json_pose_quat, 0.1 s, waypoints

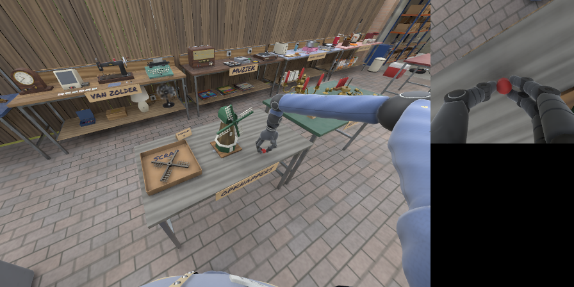R 863 -311 51, 0 0 -100, 4 100 0, 20, tips 0 -21 176, 15 23 178, -15 20 177. Base. Camera 141 -2 767, 73 4 -68, 5 -100 0
{"arm": {"position": [0.863, -0.311, 0.051], "rotation": [0.002, -0.020, -1.000, 0.000], "gripper": 0.020, "thumb": [0.000, -0.021, 0.176], "index": [0.015, 0.023, 0.178], "middle": [-0.015, 0.020, 0.177]}, "base": [0.000, 0.000, 0.000]}

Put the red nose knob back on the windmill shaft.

{"arm": {"position": [0.864, -0.311, 0.072], "rotation": [-0.001, -0.018, -1.000, 0.000], "gripper": 0.006, "thumb": [0.000, -0.010, 0.172], "index": [0.015, 0.012, 0.175], "middle": [-0.015, 0.013, 0.176]}, "base": [0.000, 0.000, 0.001]}
